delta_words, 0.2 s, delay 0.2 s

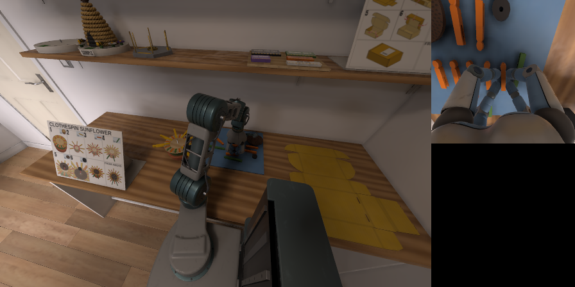R 113 623 586, 0 100 0, -82 0 -57, 22, tips 0 -20 158, 21 0 157, 0 21 157, -21 0 157. Base. Head -78 44. Camera 675, 0 69 72, 100 0 0

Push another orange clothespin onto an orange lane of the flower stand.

R left 3 down 15 away 1 ccw 1 open 1t500500500i500500500m500500500r500500500 B500500500 E500500
